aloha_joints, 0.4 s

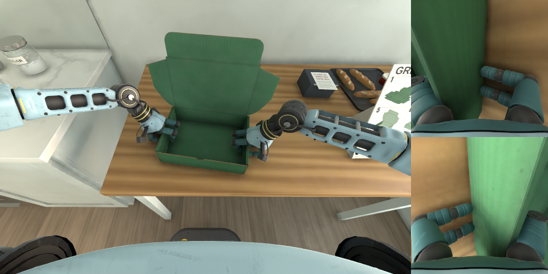R joints 63 60 -82 116 -97 59 152, 415 -127 -1, 7 42 -90, 15 89 43, 16, tips 19 -17 108, 19 15 108, -19 15 108, -19 -16 108. L joints 97 47 -120 97 -62 50 115, 459 136 0, -6 -44 -89, 14 88 -45, 18, tips 19 9 108, 19 -25 110, -19 -25 109, -19 9 108. Torso joints 669. Base. Head 0 56. Camera 115 2 518, 56 0 -83, 0 -100 0
[1.684, 0.821, -2.095, 1.697, -1.078, 0.870, 2.005, 0.16, 0.019, 0.009, 0.108, 0.019, -0.025, 0.110, -0.019, -0.025, 0.109, -0.019, 0.009, 0.108, 1.100, 1.040, -1.433, 2.026, -1.697, 1.031, 2.658, 0.14, 0.019, -0.017, 0.108, 0.019, 0.015, 0.108, -0.019, 0.015, 0.108, -0.019, -0.016, 0.108, 0.669, 0.000, 0.000, 0.000, 0.002, 0.977]

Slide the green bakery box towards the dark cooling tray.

[1.689, 0.818, -2.102, 1.707, -1.090, 0.869, 2.022, 0.12, 0.019, 0.008, 0.107, 0.019, -0.022, 0.109, -0.019, -0.021, 0.108, -0.019, 0.007, 0.106, 1.091, 1.052, -1.429, 2.028, -1.682, 1.019, 2.642, 0.12, 0.019, -0.016, 0.108, 0.019, 0.013, 0.107, -0.019, 0.012, 0.107, -0.019, -0.014, 0.107, 0.666, 0.000, 0.000, 0.000, 0.003, 0.977]
